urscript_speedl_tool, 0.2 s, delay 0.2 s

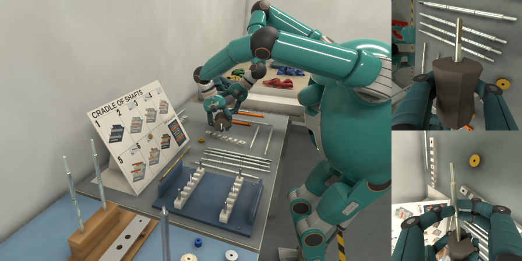R 119 428 1093, -61 79 5, 79 61 -9, 3, tips 0 -11 129, 12 9 130, -12 9 130. L 122 456 976, 40 92 -5, -91 40 10, 8, tips 0 14 146, 12 -11 147, -12 -11 147. Base. Camera 554, 0 43 90, 100 -1 0

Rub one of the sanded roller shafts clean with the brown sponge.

speedl(in_tool([-0.001, 0.002, -0.002, 0.36, 0.01, -0.03]), a=5) # right
rq_move(255) # right
set_thumb([0.000, 0.000, 0.000]) # right
set_index([0.000, 0.000, 0.000]) # right
set_middle([0.000, 0.000, 0.000]) # right
speedl(in_tool([0.137, -0.012, 0.003, 0.38, -0.01, 0.01]), a=5) # left
rq_move(255) # left
set_thumb([0.000, 0.000, 0.000]) # left
set_index([0.000, 0.000, 0.000]) # left
set_middle([0.000, 0.000, 0.000]) # left
set_base([0.000, 0.000, 0.00])
